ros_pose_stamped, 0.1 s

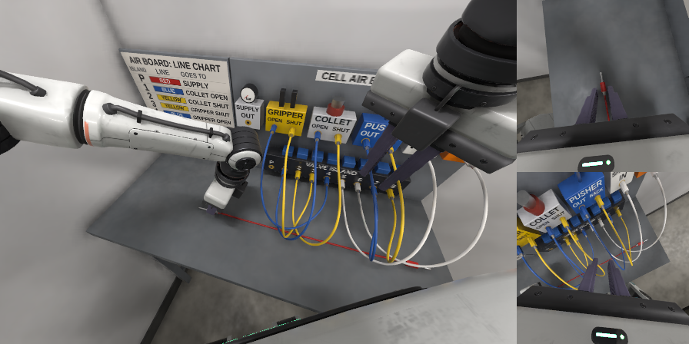R 292 -256 267, 19 -19 -96, -91 -41 -10, 24. L 443 42 48, 21 35 -91, 86 -51 0, 24. Base. Head -13 47. Camera 147 -18 484, 66 -16 -73, -23 -97 0
right_pose: {position: {x: 0.2920, y: -0.2562, z: 0.2675}, orientation: {x: 0.828, y: -0.543, z: 0.134, w: 0.026}}
right_gripper: {position: 0.0245}
left_pose: {position: {x: 0.4430, y: 0.0422, z: 0.0482}, orientation: {x: -0.851, y: -0.483, z: -0.180, w: 0.101}}
left_gripper: {position: 0.0245}
base: {forward: 0.0000, left: 0.0000, turn_left: 0.000}
head: {pan: -0.231, tilt: 0.822}

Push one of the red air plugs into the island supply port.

right_pose: {position: {x: 0.2923, y: -0.2560, z: 0.2672}, orientation: {x: 0.828, y: -0.543, z: 0.134, w: 0.026}}
left_pose: {position: {x: 0.4486, y: 0.0479, z: 0.0312}, orientation: {x: -0.842, y: -0.497, z: -0.181, w: 0.108}}
base: {forward: 0.0001, left: -0.0001, turn_left: 0.000}
